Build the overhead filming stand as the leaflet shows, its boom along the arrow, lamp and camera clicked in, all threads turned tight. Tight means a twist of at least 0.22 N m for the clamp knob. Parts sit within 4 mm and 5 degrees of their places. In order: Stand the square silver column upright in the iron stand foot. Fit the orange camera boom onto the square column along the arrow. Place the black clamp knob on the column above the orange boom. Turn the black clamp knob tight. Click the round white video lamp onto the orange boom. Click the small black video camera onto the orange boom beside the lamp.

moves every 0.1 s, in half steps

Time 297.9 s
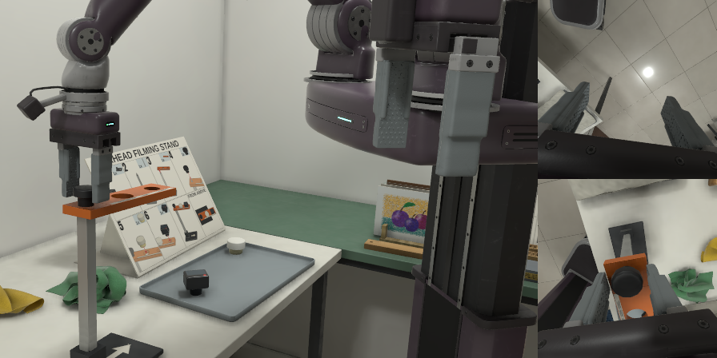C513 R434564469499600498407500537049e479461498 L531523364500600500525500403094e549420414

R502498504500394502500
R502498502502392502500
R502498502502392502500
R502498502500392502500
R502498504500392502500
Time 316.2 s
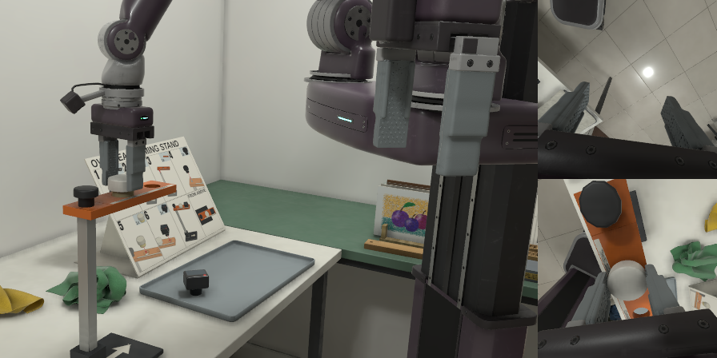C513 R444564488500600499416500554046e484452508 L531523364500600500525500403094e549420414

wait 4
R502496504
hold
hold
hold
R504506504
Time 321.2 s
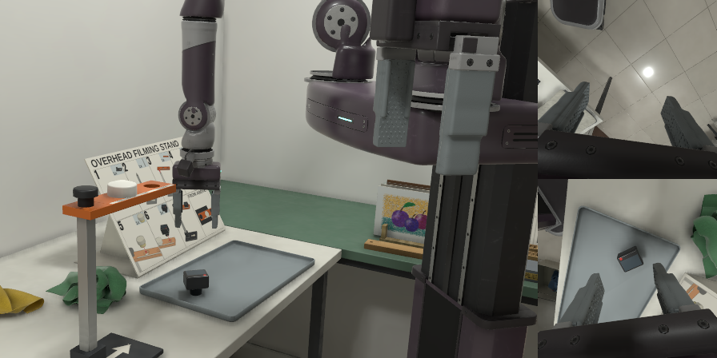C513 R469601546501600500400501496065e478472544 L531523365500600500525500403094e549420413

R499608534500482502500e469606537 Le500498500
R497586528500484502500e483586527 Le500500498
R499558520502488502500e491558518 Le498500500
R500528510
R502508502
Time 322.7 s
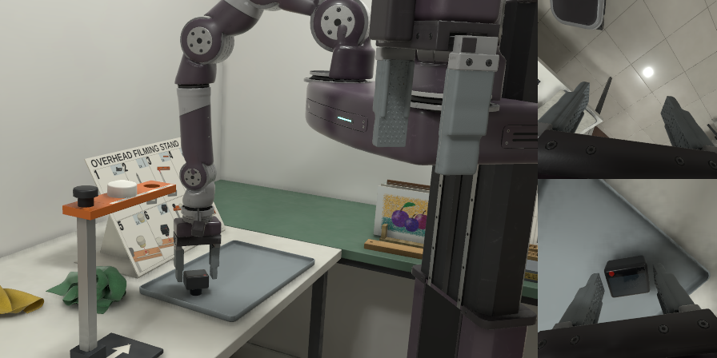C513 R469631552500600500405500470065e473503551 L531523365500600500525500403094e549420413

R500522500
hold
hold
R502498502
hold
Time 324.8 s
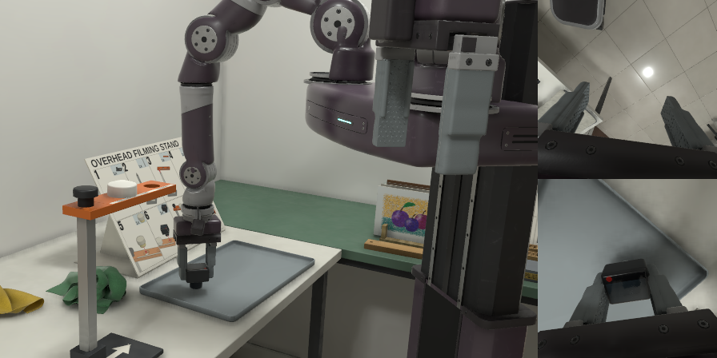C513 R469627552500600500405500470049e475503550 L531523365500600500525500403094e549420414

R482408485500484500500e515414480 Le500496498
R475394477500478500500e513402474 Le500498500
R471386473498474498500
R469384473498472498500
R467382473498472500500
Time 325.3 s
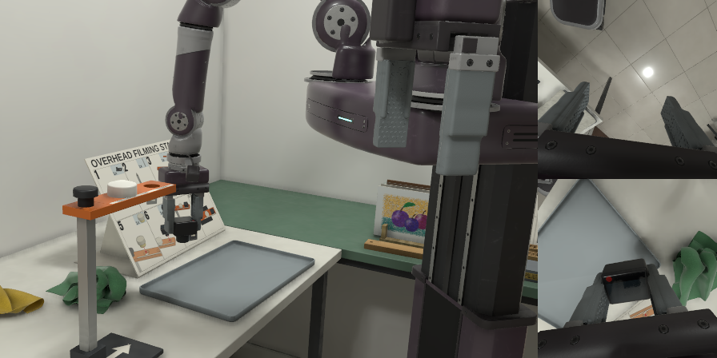C513 R461598546499600500414499450049e478476544 L531523364500600500525500403094e549420413

R467384473500474500500
R467382471500476498500
R469384465498476498500
R467386459498474498500
R468392447498470498500
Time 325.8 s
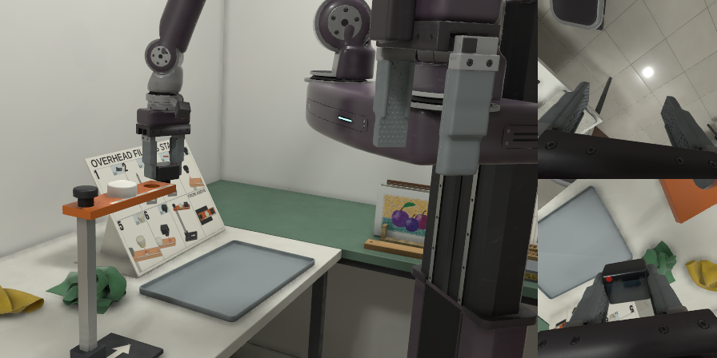C513 R452567536499600500428499431049e487452536 L531523365500600500525500403094e549420413

R470402433498464498500
R475428415498462500500
R481462395498464500500
R489494402498472500500
R494518430498480500500
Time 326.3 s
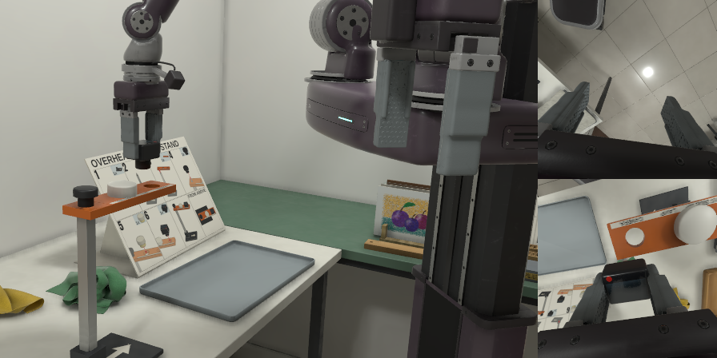C513 R447556513500600500451500413049e490445524 L531523364500600500525500403094e549420414

R497522464
R500510488498496500500
hold
hold
hold
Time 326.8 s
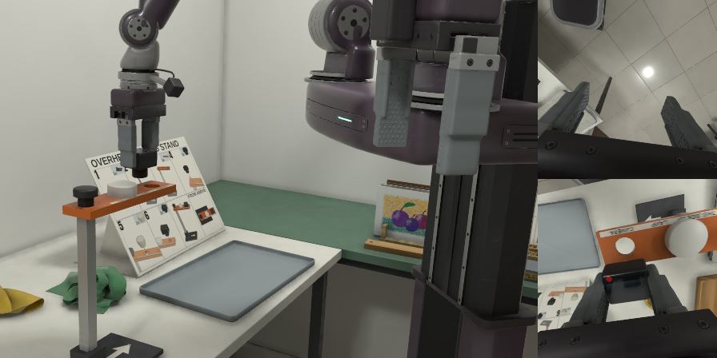C513 R447558510500600499454499411049e488447521 L531523365500600500525500403094e549420413

R512500494
R522500487
R526500487
R524502491
R518504495
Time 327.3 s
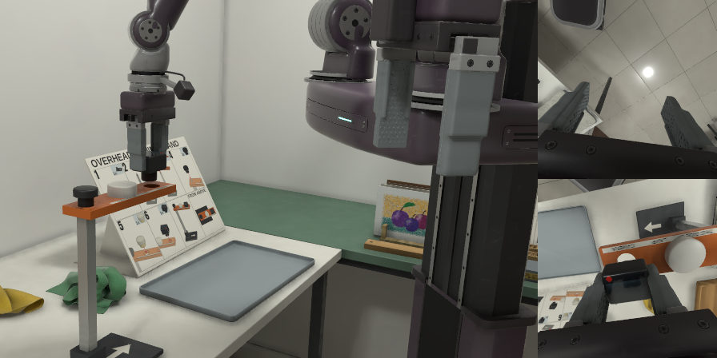C513 R452559507500600499454499411049e491446520 L531523364500600500525500403094e549420413

R510504496
R506508498
R504512500
R502514502
R502514502
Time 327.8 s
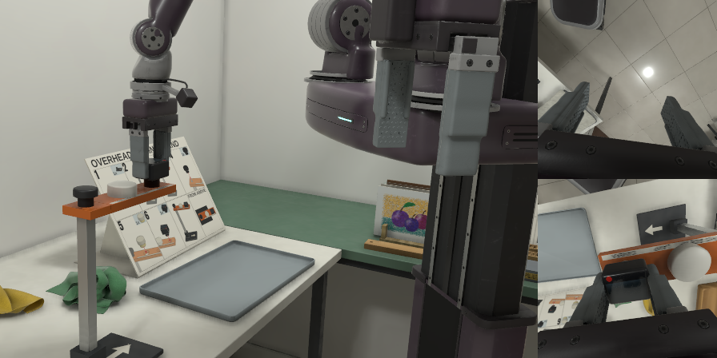C513 R453562506501600499454499411049e490448519 L531523364500600500525500403094e549420413

R502508502
hold
hold
R502506502
R502516502
R502518502
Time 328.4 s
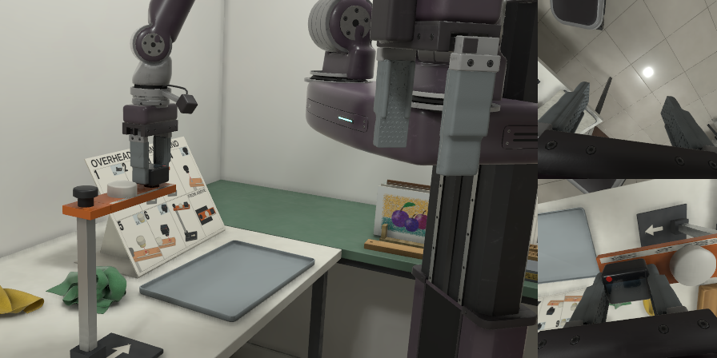C513 R453565506501600499454499411049e488450518 L531523364500600500525500403094e549420413

R502514502
R502516502
R500522500
hold
R500518498
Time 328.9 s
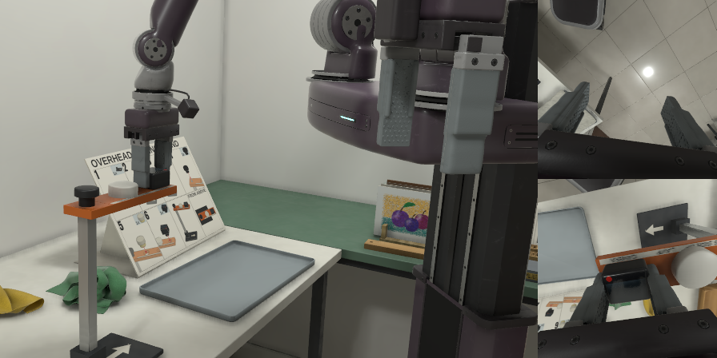C513 R453566507499600499454499411049e488451518 L532523365500600500525500403094e549420413

R500510498
R500500498
R500494498
R500490500
R502490502
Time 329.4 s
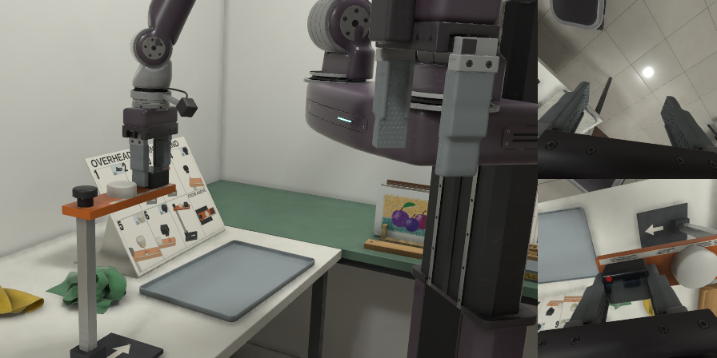C513 R453566506500600499454500411049e488450518 L531523364500600500525500403094e549420413

hold
hold
hold
hold
hold
hold
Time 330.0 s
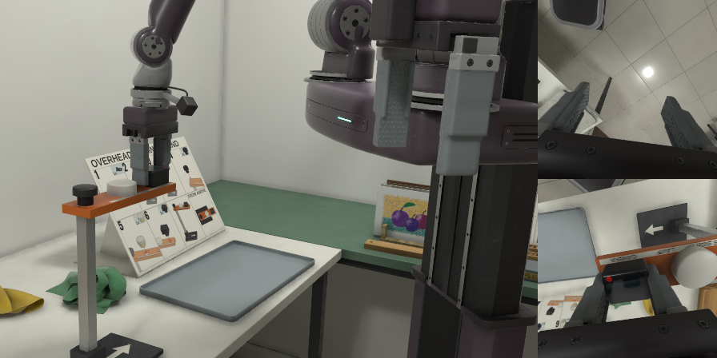C513 R453565506500600499454499411049e489449518 L531523364500600500525500403094e549420414

R502500502
R502506502
hold
R502502502500500500515
hold
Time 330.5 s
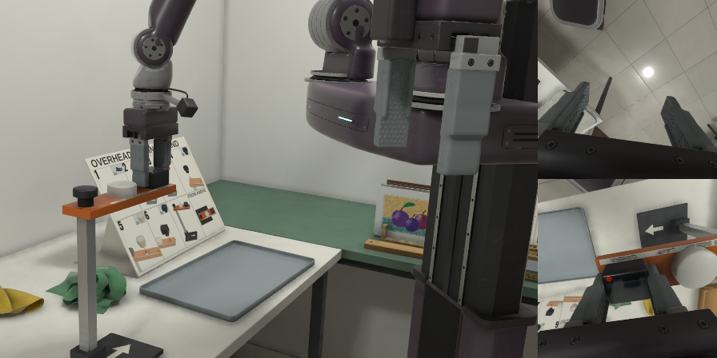C513 R453566506500600499454499411049e488450518 L531523365500600500525500403094e549420413

hold
hold
R502496502
R504476502
R506454504
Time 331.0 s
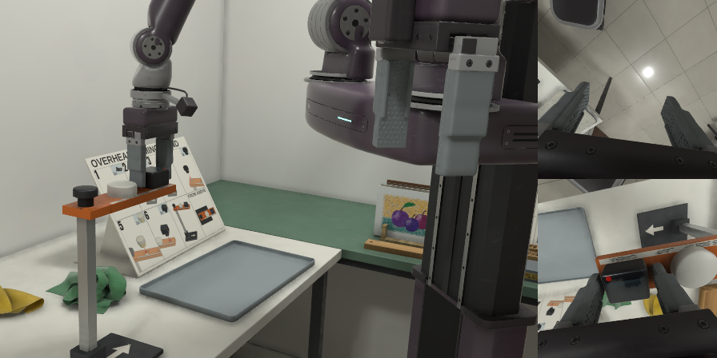C513 R453564506500600499454499411064e489449518 L531523364500600500525500403094e549420413

R524440509
R544436515
R565438524e571448524
R579446528e577452526
R569460524e555458520 Le500500498
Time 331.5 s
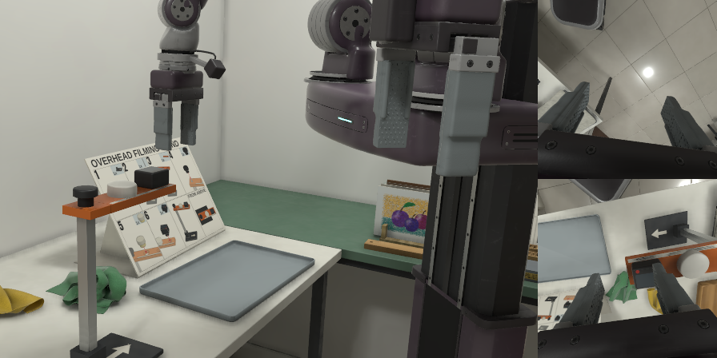C513 R466549510499600499454499411064e505436524 L531523364500600500525500403094e549420413

R547472517e530466511 Le500502500
R524488509
R506498504
R500500502
hold
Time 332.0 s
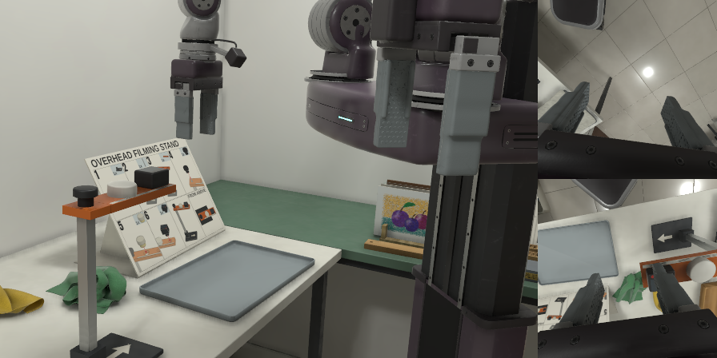C513 R472545512500600499454499411064e510431525 L531523364500600500525500403094e549420414

hold
hold
hold
hold
hold
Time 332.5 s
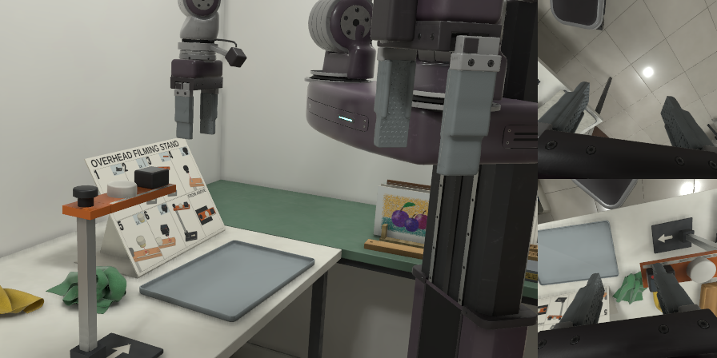C513 R472545512500600499454499411064e510431525 L531523364500600500525500403094e549420414

hold
hold
hold
hold
hold
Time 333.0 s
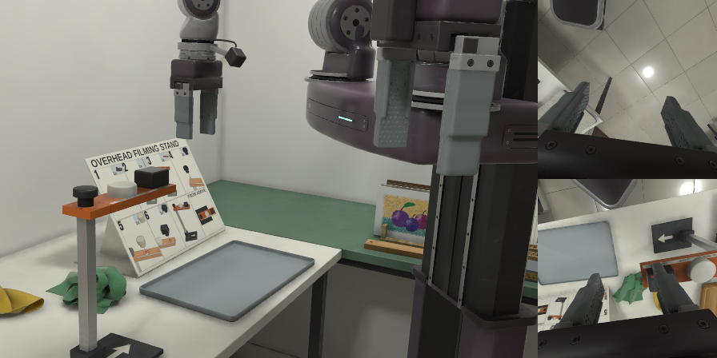C513 R472545512500600499454500411064e509431525 L531523364500600500525500403094e549420414

done
